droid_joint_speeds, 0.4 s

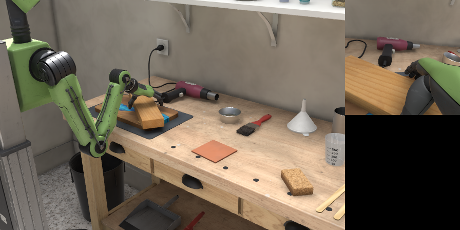R joints 10 4 137 -102 38, 479 -162 53, 24 30 -92, 87 -50 6, 96, tips 15 -20 118, 21 114 119, 4 114 121, -13 115 117. Torso joints 664. Camera -652 -1380 739, 67 62 -41, 67 -74 -4

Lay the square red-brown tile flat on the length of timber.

[0.09, 0.08, 0.14, -0.02, 0.30, 0.00, 0.000, -0.003, -0.001, 0.000, 0.006, -0.004, 0.000, 0.007, -0.005, 0.000, 0.006, -0.006, 0.000]
